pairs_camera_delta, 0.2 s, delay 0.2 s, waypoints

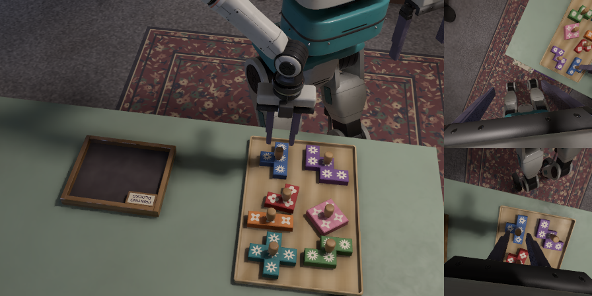R 143 -23 1310, 0 63 78, 100 7 -5, 44. L 461 -242 1253, 0 63 77, -90 34 -28, 128. Base. Camera 1098, 0 -63 -77

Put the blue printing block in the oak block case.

R: position x=+1 y=+7 z=+8 rotation rx=-0.2 ry=+10.2 rz=+12.5 | L: position x=-1 y=+0 z=+0 | base forward=+0 left=+0 turn_left=+0.0
